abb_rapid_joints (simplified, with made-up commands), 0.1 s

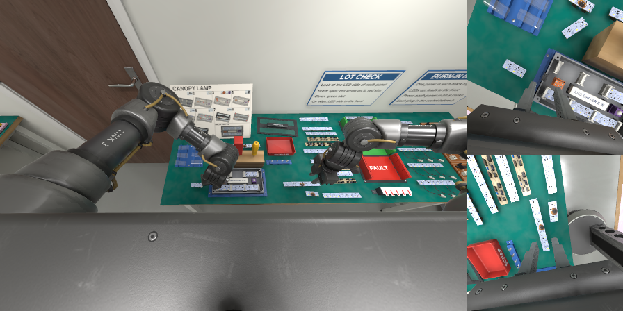R joints 76 56 -111 123 -66 -24 63, 355 -351 141, 0 0 -100, -100 -1 0, 27. L joints 75 -5 -128 108 -74 -33 40, 365 89 85, 23 15 -96, 23 -97 -10, 36. Torso joints 865. Base. Camera 115 -1 782, 48 0 -88, 0 -100 0
T_ROB_R: MoveAbsJ [75.6,56.0,-110.7,122.7,-65.8,-24.3,62.5], v10, fine, tool0;
T_ROB_R: g_MoveTo 27.3;
T_ROB_L: MoveAbsJ [75.5,-4.8,-128.3,107.6,-73.7,-33.3,40.4], v10, fine, tool0;
T_ROB_L: g_MoveTo 36.1;
Set_torso [864.5];
Set_base [0.0,0.0,0.0];

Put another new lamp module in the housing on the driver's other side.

T_ROB_R: MoveAbsJ [75.6,56.0,-110.7,122.6,-65.8,-24.3,62.5], v10, fine, tool0;
T_ROB_L: MoveAbsJ [77.0,-7.0,-131.0,105.0,-75.1,-26.0,60.7], v150, fine, tool0;
